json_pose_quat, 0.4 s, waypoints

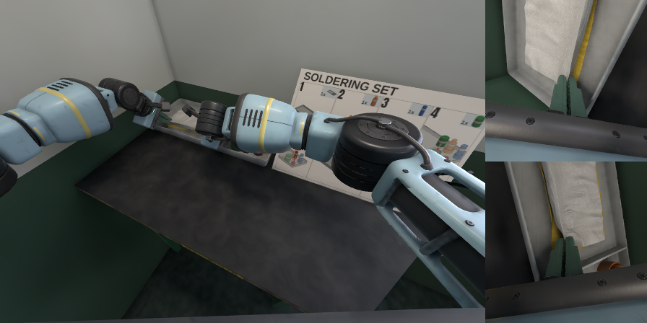R 695 76 31, 66 9 -75, 72 -35 60, 2. L 784 270 30, 56 -20 -81, -73 35 -59, 2. Base. Camera 216 -2 432, 66 -2 -75, -3 -100 0
{"right": {"position": [0.695, 0.076, 0.031], "rotation": [0.167, 0.760, 0.544, 0.313], "gripper": 0.002}, "left": {"position": [0.784, 0.270, 0.030], "rotation": [0.191, -0.513, 0.800, -0.246], "gripper": 0.002}, "base": [0.000, 0.000, 0.000]}

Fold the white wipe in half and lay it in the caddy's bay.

{"right": {"position": [0.692, 0.077, 0.028], "rotation": [0.162, 0.762, 0.544, 0.312], "gripper": 0.000}, "left": {"position": [0.781, 0.271, 0.027], "rotation": [0.185, -0.515, 0.802, -0.241], "gripper": 0.000}}
